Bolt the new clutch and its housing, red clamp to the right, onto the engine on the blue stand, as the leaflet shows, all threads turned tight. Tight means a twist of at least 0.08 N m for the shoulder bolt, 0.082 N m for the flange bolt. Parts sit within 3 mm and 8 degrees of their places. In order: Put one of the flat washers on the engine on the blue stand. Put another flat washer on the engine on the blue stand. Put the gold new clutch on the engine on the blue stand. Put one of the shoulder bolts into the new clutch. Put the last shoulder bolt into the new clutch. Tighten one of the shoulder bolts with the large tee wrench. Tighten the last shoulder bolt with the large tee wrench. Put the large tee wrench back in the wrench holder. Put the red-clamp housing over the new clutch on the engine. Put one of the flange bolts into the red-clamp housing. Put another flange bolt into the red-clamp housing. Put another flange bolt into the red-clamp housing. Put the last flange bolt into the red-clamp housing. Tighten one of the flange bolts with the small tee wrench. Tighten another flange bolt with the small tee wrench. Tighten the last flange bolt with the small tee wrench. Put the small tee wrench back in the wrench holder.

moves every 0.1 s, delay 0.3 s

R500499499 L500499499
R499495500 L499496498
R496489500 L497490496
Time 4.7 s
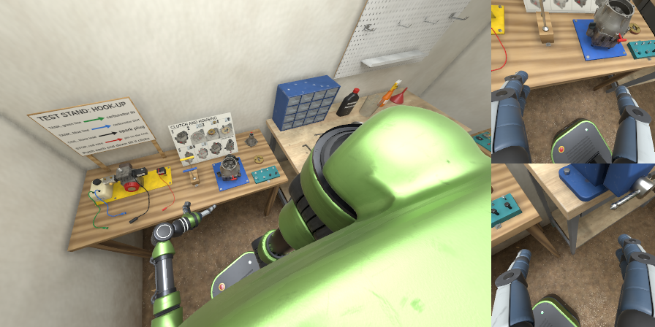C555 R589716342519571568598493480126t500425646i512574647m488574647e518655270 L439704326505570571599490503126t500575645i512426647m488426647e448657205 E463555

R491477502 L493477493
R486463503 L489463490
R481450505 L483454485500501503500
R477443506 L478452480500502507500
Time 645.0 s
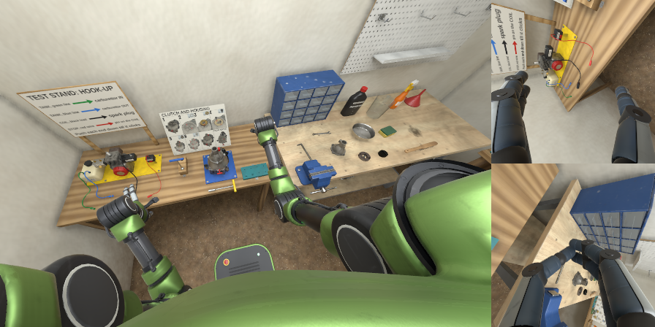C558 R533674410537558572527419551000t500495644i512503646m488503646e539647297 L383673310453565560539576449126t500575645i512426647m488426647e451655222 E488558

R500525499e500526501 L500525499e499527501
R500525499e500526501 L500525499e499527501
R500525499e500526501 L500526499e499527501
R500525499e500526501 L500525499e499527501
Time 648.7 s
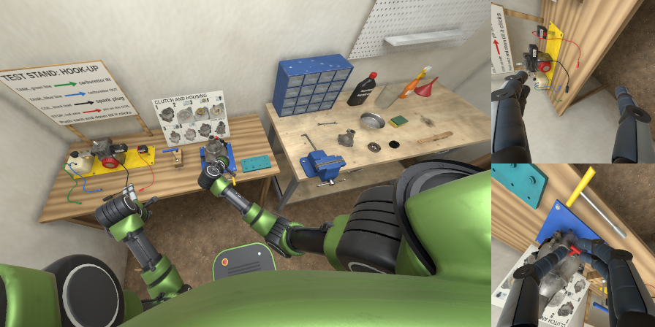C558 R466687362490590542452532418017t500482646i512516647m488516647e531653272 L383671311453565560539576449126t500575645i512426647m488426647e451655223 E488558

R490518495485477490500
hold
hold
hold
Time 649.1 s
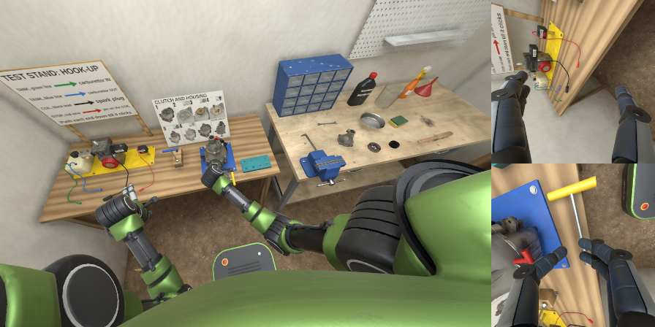C558 R459702357495599516511516402017t500482646i512516647m488516647e529652275 L383671311453565560539576449126t500575645i512426647m488426647e451655223 E488558

hold
hold
hold
hold
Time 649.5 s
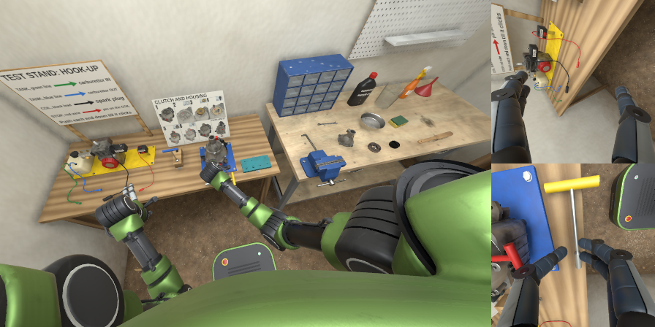C558 R458704356499600508521509403017t500482646i512516647m488516647e527651277 L383671311453565560539576449126t500575645i512426647m488426647e451655222 E488558

R502499500
hold
hold
hold
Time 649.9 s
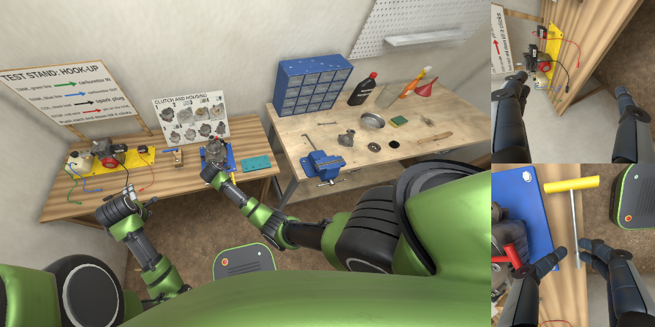C558 R458704356498600508521509403017t500482646i512516647m488516647e527651277 L383671311453565560539576449126t500575645i512426647m488426647e451655223 E488558

hold
R501502499
R501506499
R501512498
R501517498499500500500
R502520497
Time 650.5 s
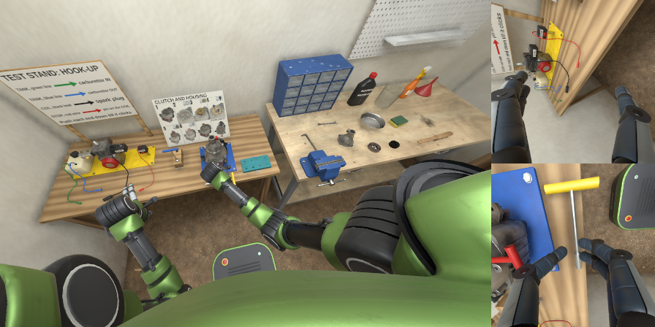C558 R458705356498600508521509403017t500482646i512516647m488516647e528651277 L383671311453565560539576449126t500575645i512426647m488426647e451655223 E488558

R502519498499499500500
R502517498
R501514498
R501511499
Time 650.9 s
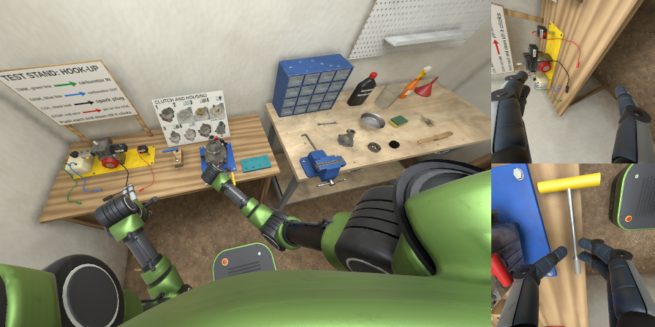C558 R458709356499600508521508402017t500482646i512516647m488516647e527651277 L383671311453565560539576449126t500575645i512426647m488426647e451655223 E488558

R501509499
R501506500
R501504499
R501503499
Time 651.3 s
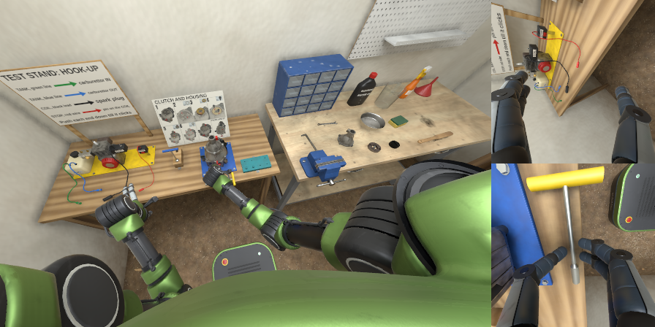C558 R458715355499600507522507403017t500482646i512516647m488516647e527651277 L383671311453565560539576449126t500575645i512426647m488426647e451655223 E488558

Ri500501500
hold
hold
Rt500506500i500496501m500496501
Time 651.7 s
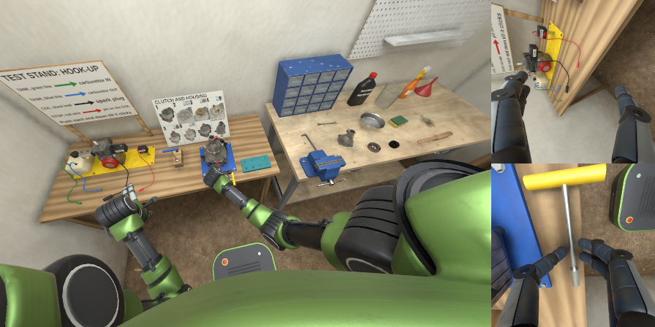C558 R458716356498600507522507403016t500482646i512516646m488516646e527651278 L383671311453565560539576449126t500575645i512426647m488426647e451655223 E488558

hold
Rt500506499m500496500
Rt500506500i500495500m500495500
R501503500t500506500i500495500m500495500
Rt500501500i500495500m500498500
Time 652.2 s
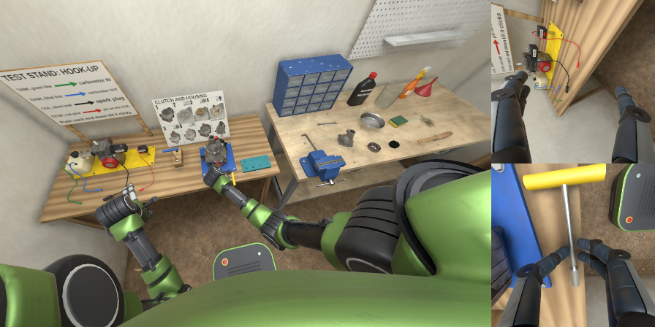C558 R458716356498600507522507403009t500487646i512513647m488513647e527651278 L383671311453565560539576449126t500575645i512426647m488426647e451655223 E488558

Rt500506497i500496498m500496498
Rt500516491i500488494m500488494
Rt500525485i500481491m500481491
Rt500526484i500480490m500479490
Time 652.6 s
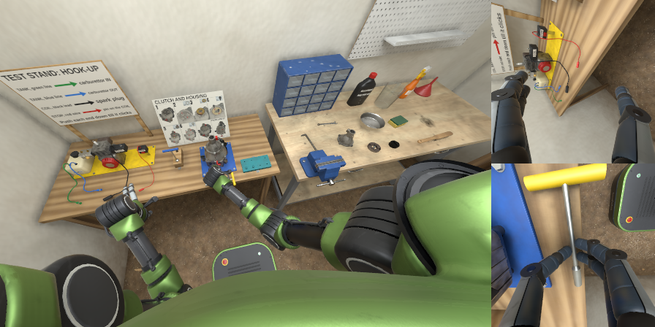C558 R458716356498600507522507403005t500489646i512511647m488511647e527651278 L383671311453565560539576449126t500575645i512426647m488426647e451655223 E488558

hold
Ri500479490
Rt500521488
Rt500515492
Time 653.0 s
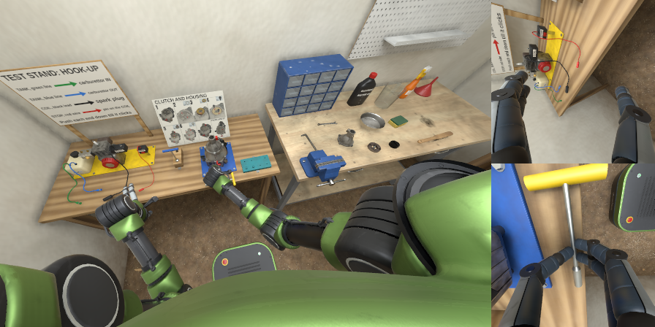C558 R458716356498600507522507403000t500493644i512510646m488511646e527651278 L383671311453565560539576449126t500575645i512426647m488426647e451655223 E488558

Rt500516492i500480490m500479490
hold
Rt500518490i500483491m500482491
Rt500520488i500484492m500484492
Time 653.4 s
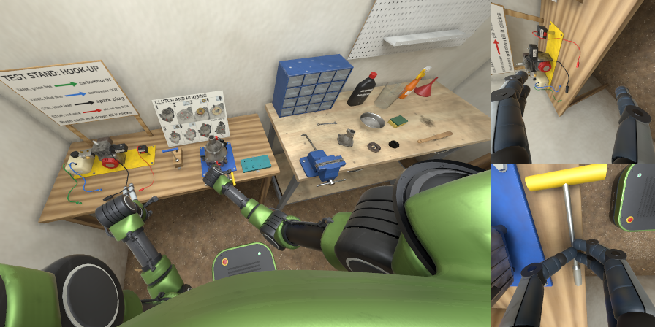C558 R458715356498600508522508403000t500497642i512507645m488508645e527651278 L383671311453565560539576449126t500575645i512426647m488426647e451655223 E488558

hold
R502505499
R502503499
R502500499
R502495499t500519488
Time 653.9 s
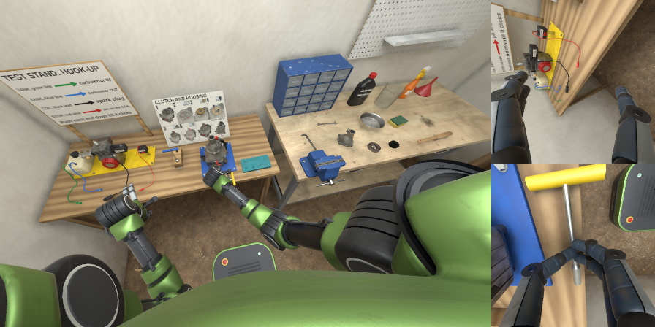C558 R458715356498600508522508403000t500496642i512507645m488507645e527651278 L383671311453565560539576449126t500575645i512426647m488426647e451655223 E488558

R502485498t500511493i500491495m500491495
R502475497t500494500i500505500m500505500
R502463494t500481503i500515501m500515501
R502457492t500478505i500518503m500517503
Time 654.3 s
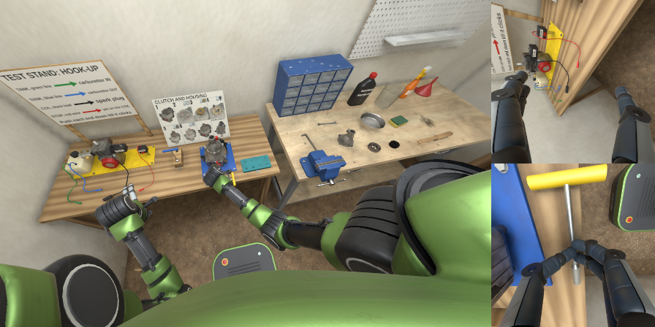C558 R458715355498600507522507403000t500496642i512507645m488507645e527651277 L383671311453565560539576449126t500575645i512426647m488426647e451655223 E488558

R503451489i500513502
R503449487t500493501m500506501
R503455487
R503465490
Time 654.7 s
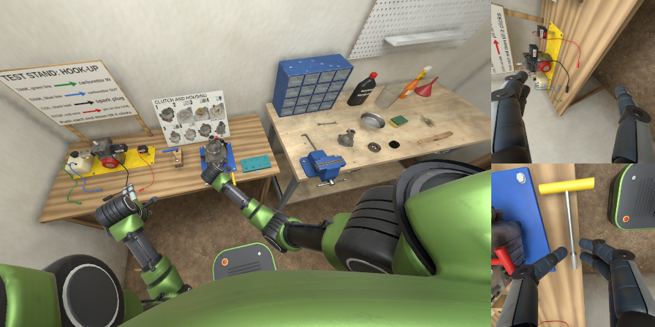C558 R459703354498600507521508403022t500480645i512519646m488519646e529652276 L383671311453565560539576449126t500575645i512426647m488426647e451655223 E488558

R502479493
hold
hold
R501499500
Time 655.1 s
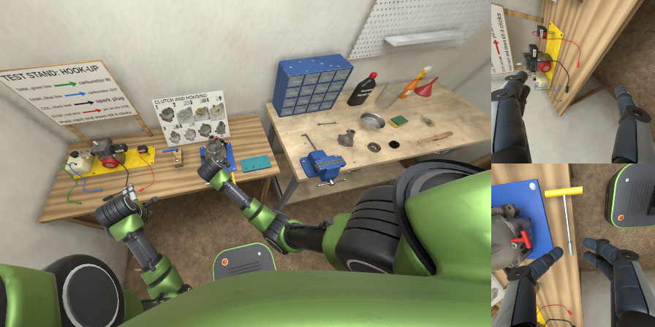C558 R459688350498600507522508403030t500476645i512523646m488523646e529652275 L383671311453565560539576449126t500575645i512426647m488426647e451655223 E488558

R501499500
hold
hold
hold
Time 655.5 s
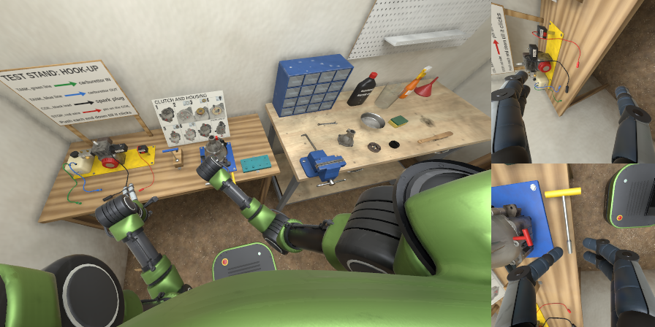C558 R459687350498600507522507403030t500476645i512523646m488523646e529652275 L383671311453565560539576449126t500575645i512426647m488426647e451655223 E488558

Rt500493502i500508502m500508502
Rt500477504i500523504m500523504
Rt500460502i500540502m500540502
Rt500459499i500541499m500541499
Ri500527497m500527497
Rt500485496i500516496m500516496
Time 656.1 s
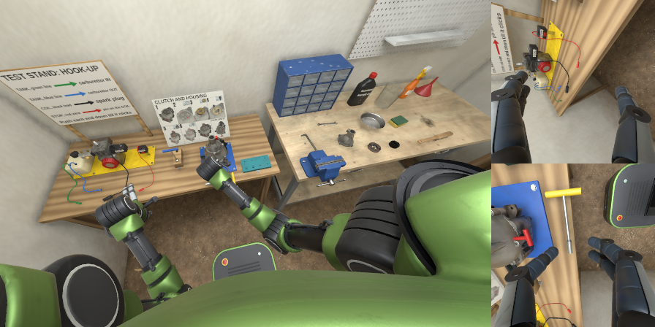C558 R459687350498600507522507403057t500462649i512536650m488536650e529652275 L383671311453565560539576449126t500575645i512426647m488426647e451655223 E488558

hold
hold
Rt500504500i500497500m500497500
Rt500512500i500488500m500488500
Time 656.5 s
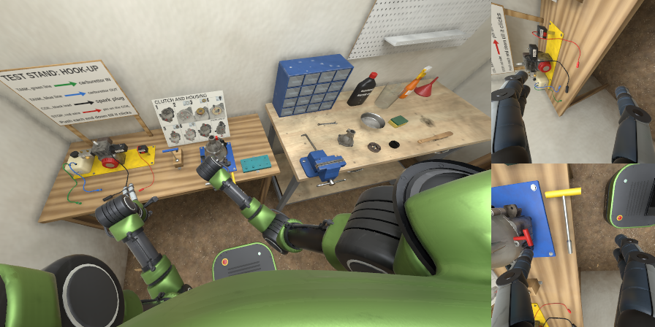C558 R459687350498600507522507403126t500426646i512572647m488572647e529652275 L383671311453565560539576449126t500575645i512426647m488426647e451655223 E488558

Rt500512500
Rt500511499i500490499m500490499
Rt500511500i500490500m500490500
Rt500512500i500489500m500489500
Rt500513500i500488500m500488500
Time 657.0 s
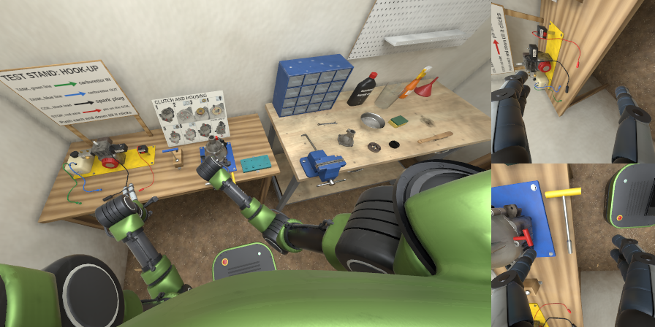C558 R459687350498600507522507403111t500436646i512563647m488563647e529652275 L383671311453565560539576449126t500575645i512426647m488426647e451655223 E488558

Rt500512497i500489499m500489499
Rt500512491i500489494m500489494
Rt500513485i500488489m500488489
Rt500512487i500487485m500487485
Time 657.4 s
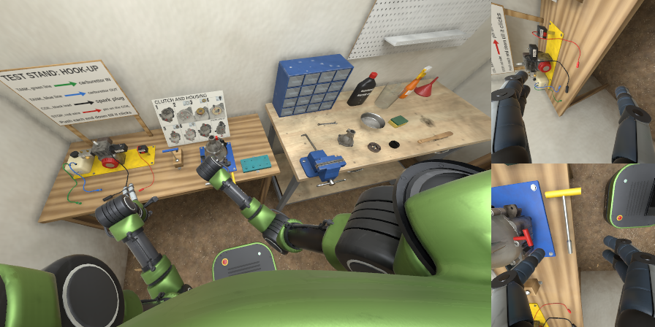C558 R459687350498600507522507403085t500449645i512551647m488551647e529652275 L383671311453565560539576449126t500575645i512426647m488426647e451655223 E488558

Rt500511492i500489489m500489489
Rt500511497i500490494m500490494
Rt500511499i500490498m500490498
Rt500511500i500488500m500488500
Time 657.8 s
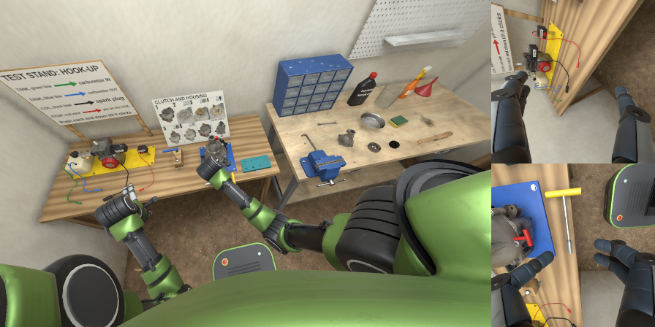C558 R459687350498600507522507403052t500466632i512535636m488535636e529652275 L383671311453565560539576449126t500575645i512426647m488426647e451655223 E488558

Rt500505500i500490500m500489500
Rt500505500i500495500m500495500
Rt500502499i500499499m500499499
Rt500506498i500498499m500498499
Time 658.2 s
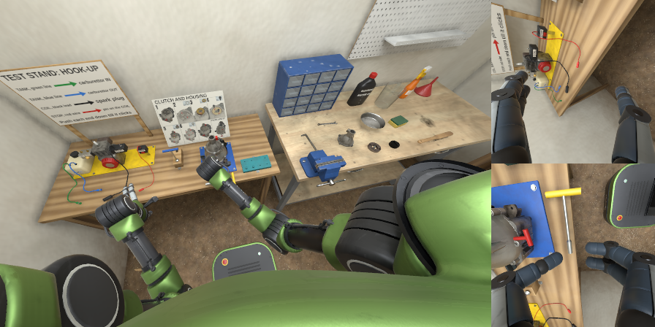C558 R459687350498600507522507403024t500480630i512521631m488521631e529652275 L383671311453565560539576449126t500575645i512426647m488426647e451655223 E488558

Rt500501499
Rt500503498i500497499m500496499
Rt500498501i500499501m500499501
Rm500500501
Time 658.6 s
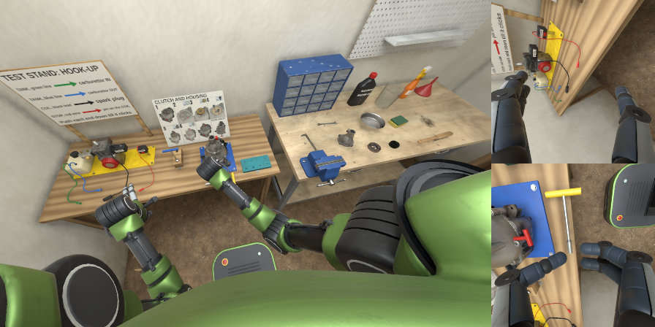C558 R459687350498600507522507403017t500484629i512517630m488517630e529652275 L383671311453565560539576449126t500575645i512426647m488426647e451655223 E488558

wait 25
R501500499
R501502500
R500506500
R500511502499500500500
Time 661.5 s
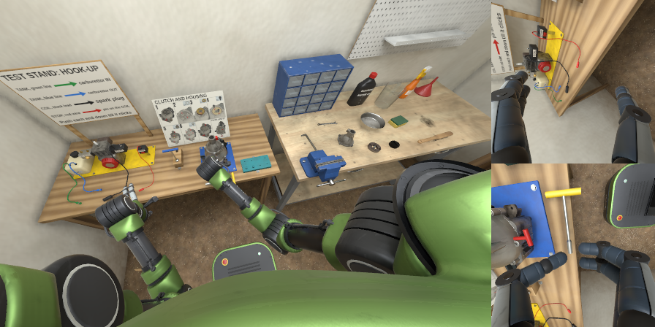C558 R459687350498600507522507403015t500483629i512516631m488515631e529652275 L383671311453565560539576449126t500575645i512426647m488426647e451655223 E488558

R499516503
R498520504
R498523504499500500500
R498524505
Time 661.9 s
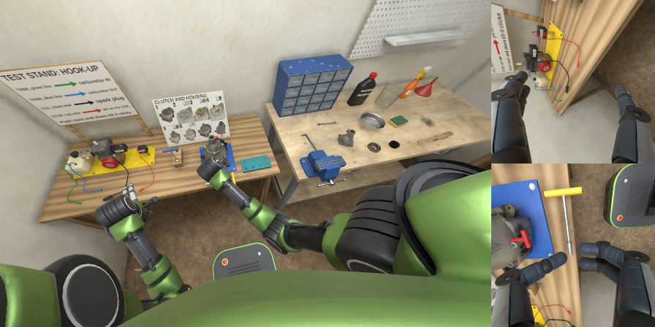C558 R459689350499600506522507403015t500483629i512516631m488515631e529652275 L383671311453565560539576449126t500575645i512426647m488426647e451655223 E488558

R498525505499501500500
R497525505
R497525504499500500500
R497525504499500500500
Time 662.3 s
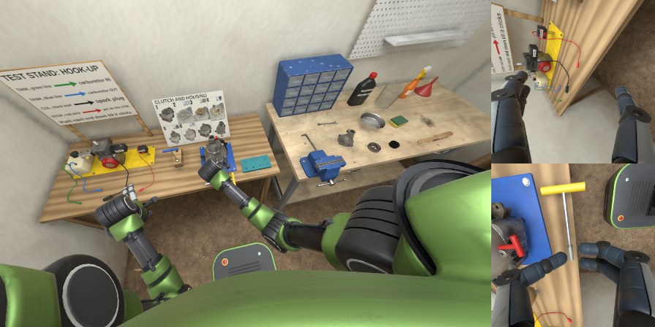C558 R458697352499600505521505402015t500483629i512516631m488515631e528652276 L383671311453565560539576449126t500575645i512426647m488426647e451655223 E488558

R498524504
R499520504499500500500
R500516504
R501511504
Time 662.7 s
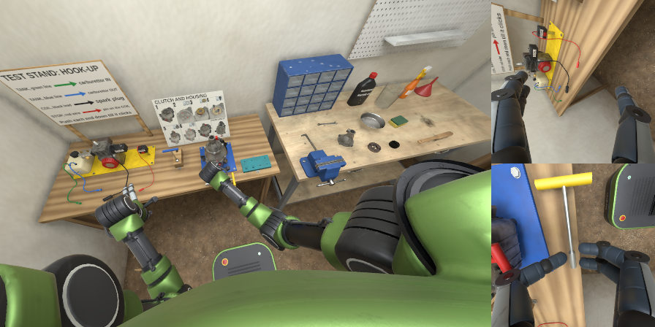C558 R457706354499600504521504402015t500483629i512516631m488515631e527651278 L383671311453565560539576449126t500575645i512426647m488426647e451655223 E488558

hold
hold
hold
hold
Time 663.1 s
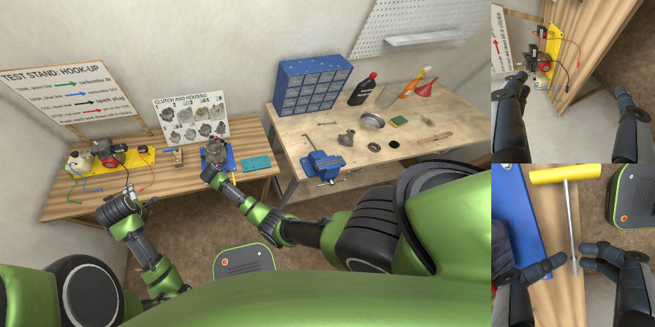C558 R456712355500600503521503402015t500483629i512516631m488515631e525650279 L383671311453565560539576449126t500575645i512426647m488426647e451655223 E488558

Rt500500501
hold
hold
R501502499
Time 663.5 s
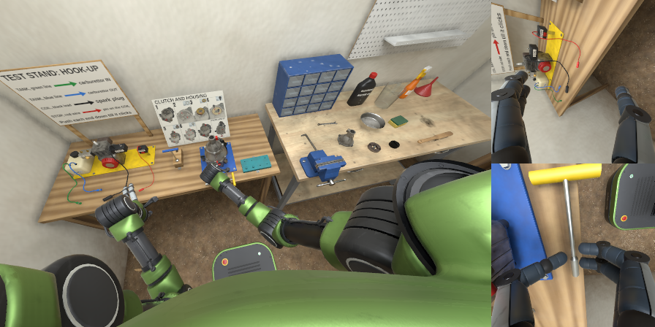C558 R456712355499600503521503402015t500483629i512516631m488515631e525650279 L383671311453565560539576449126t500575645i512426647m488426647e451655223 E488558

R501504499
R501509499t500500499
R501513499
R501515499
R501514499
R501512499
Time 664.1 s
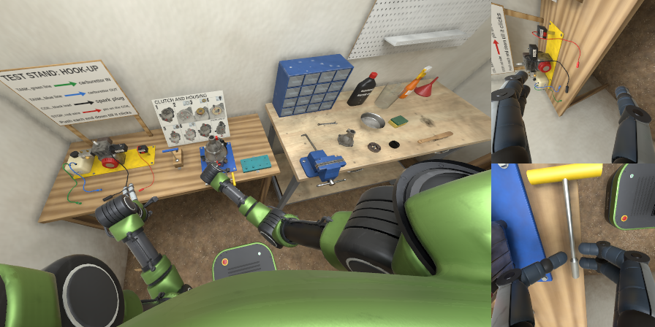C558 R456714355499600503521503402015t500484630i512516631m488515631e525650279 L383671311453565560539576449126t500575645i512426647m488426647e451655223 E488558

R501510499
R501507499
R501505499
hold
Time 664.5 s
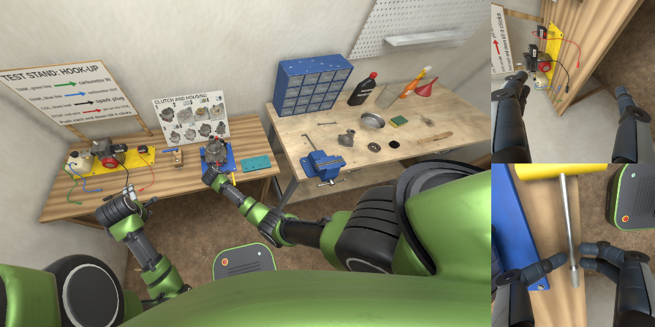C558 R457718355500600503521503402015t500484629i512516631m488515631e525650280 L383671311453565560539576449126t500575645i512426647m488426647e451655223 E488558

hold
hold
Rt500504501i500495500m500495500
hold
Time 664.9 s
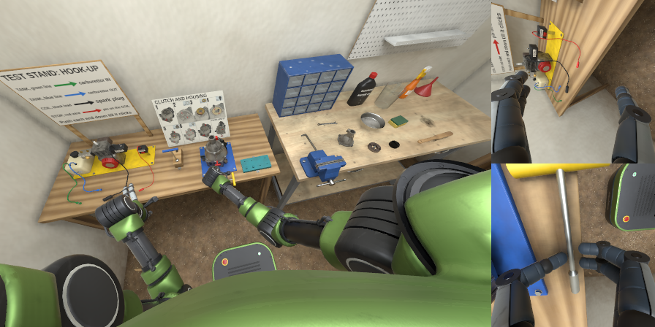C558 R457720355499600503521503402015t500484629i512516631m488515631e525650280 L383671311453565560539576449126t500575645i512426647m488426647e451655223 E488558

Rt500504501i500495500m500495500
Rt500505500i500495500m500495500
Rt500505500i500495500m500495500
R501501499t500501499i500499499m500499499
Rt500502498i500498498m500498498
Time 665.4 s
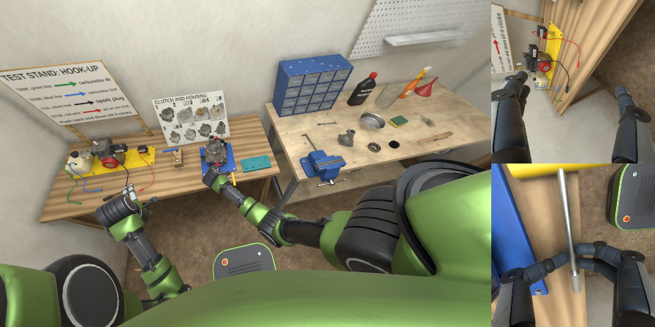C558 R457720355499600503521503402007t500487630i512511631m488511631e525650280 L383671311453565560539576449126t500575645i512426647m488426647e451655223 E488558

Rt500504497i500497497m500497497
Rt500505497m500496498
hold
hold
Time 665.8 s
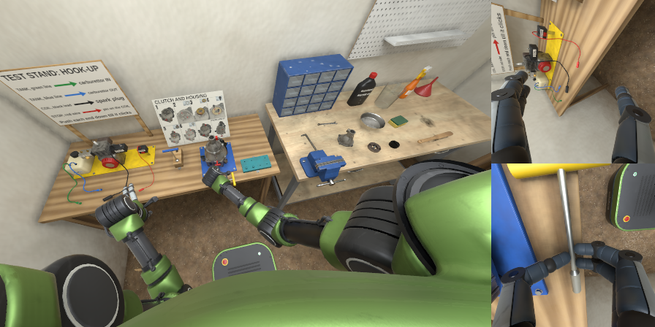C558 R456720355499600503521503402005t500488629i512510631m488510631e525650280 L383671311453565560539576449126t500575645i512426647m488426647e451655223 E488558

hold
R501499499
R501497500
R501495500
R500492501
R500491500
R500492500
hold
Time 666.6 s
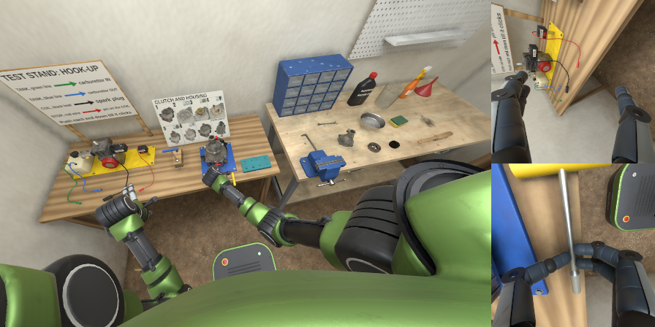C558 R457720355499600503521503402004t500489629i512509630m488509630e525650280 L383671311453565560539576449126t500575645i512426647m488426647e451655223 E488558

Ri500497499
R501499500t500502500m500498500
Rt500502503i500497502m500498502
Rm500498501
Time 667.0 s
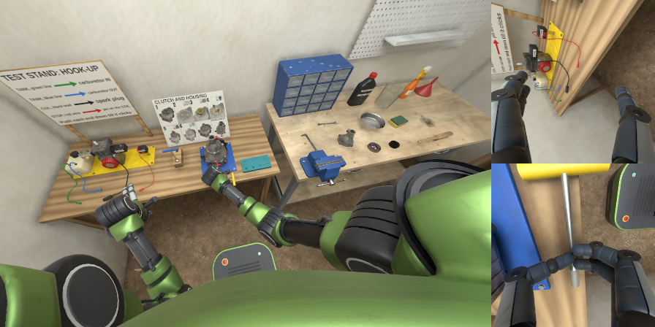C558 R456718355499600503521503402000t500493627i512507629m488506629e525650280 L383671311453565560539576449126t500575645i512426647m488426647e451655223 E488558

Rt500499501i500500501m500499500
R501498499t500503498i500497498m500496498
R501497499i500497498
Rt500504498
Rt500501500i500499500m500499500
